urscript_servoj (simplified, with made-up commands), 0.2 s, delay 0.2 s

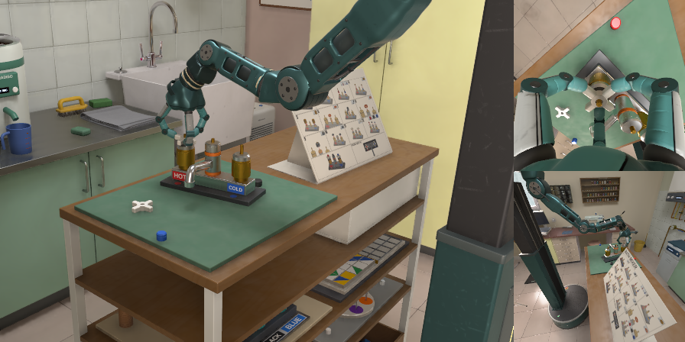R joints -1 39 65 19 -63 144, 671 34 126, 12 -5 -99, -84 -53 -8, 41, tips 0 -28 137, 24 14 136, -27 15 136. Torso joints 812. Base. Camera -417 900 568, 65 -68 -35, -71 -70 4
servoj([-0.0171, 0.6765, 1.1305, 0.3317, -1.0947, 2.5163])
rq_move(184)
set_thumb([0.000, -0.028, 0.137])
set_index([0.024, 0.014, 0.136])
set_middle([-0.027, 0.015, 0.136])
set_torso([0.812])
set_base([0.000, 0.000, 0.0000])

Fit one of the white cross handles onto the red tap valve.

servoj([-0.0318, 0.6349, 1.1426, 0.3034, -1.0216, 2.4971])
rq_move(209)
set_thumb([0.000, -0.010, 0.126])
set_index([-0.001, 0.003, 0.119])
set_middle([0.000, -0.002, 0.116])
set_base([0.000, 0.000, 0.0002])
